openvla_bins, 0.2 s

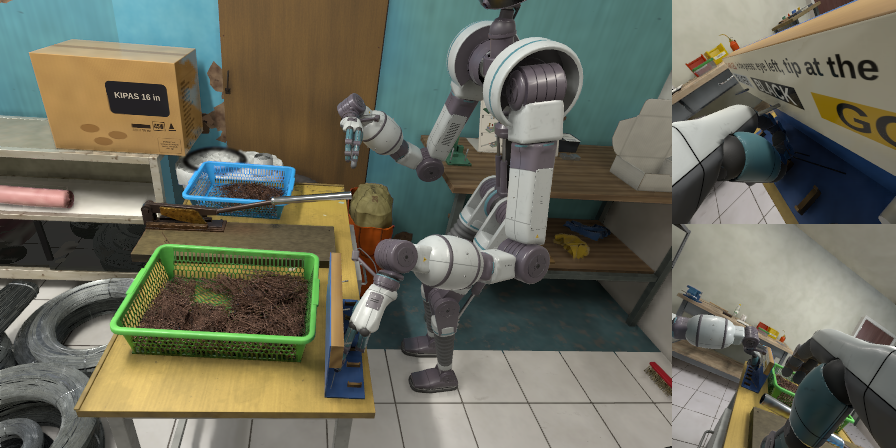R 59 -221 1448, -5 100 -6, -7 -6 -100, 86, tips 22 4 153, 30 111 155, 6 111 155. L 48 308 1045, -19 87 45, 32 -38 87, 0, tips 45 -96 117, 40 -137 149, 7 -50 80. Base. Camera 816, 8 -85 -53

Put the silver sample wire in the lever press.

128 128 128 128 128 128 186 128 128 128 128 128 128 128 128 128 129 129 127 128 130 128 0 128 128 128 128 128 128 128 128 128 128 128 128
